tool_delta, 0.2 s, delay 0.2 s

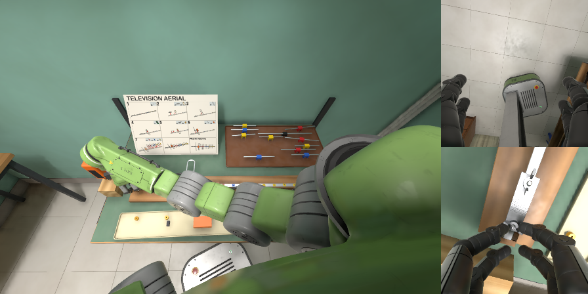R -359 683 284, 0 100 0, 36 0 -93, 11, tips 18 -14 147, 18 13 147, -18 13 147, -18 -13 147. L -483 626 -311, 0 100 0, -15 0 99, 126, tips 18 74 147, 18 -74 147, -18 -74 147, -18 74 147. Base. Head -25 55. Camera 760, 0 82 57, 100 0 0

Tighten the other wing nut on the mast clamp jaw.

R507486500500500607498t501501499i500500500m500500500r500500500 L500500500 B500500500
